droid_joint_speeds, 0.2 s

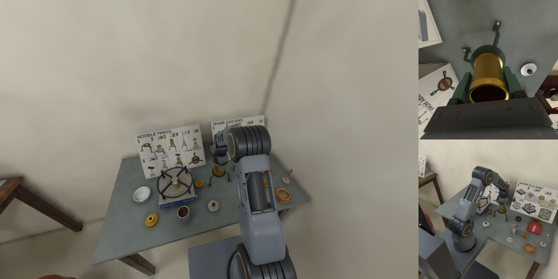R joints 4 38 96 1 46 73, 546 -28 154, 0 1 -100, -98 -22 0, 56. Torso joints 584. Base. Camera 23 148 803, 75 -16 -64, -21 -98 0

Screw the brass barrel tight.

[0.00, 0.00, -0.01, 0.01, 0.00, 2.07, 0.51, 0.000, 0.000, 0.000, 0.00]
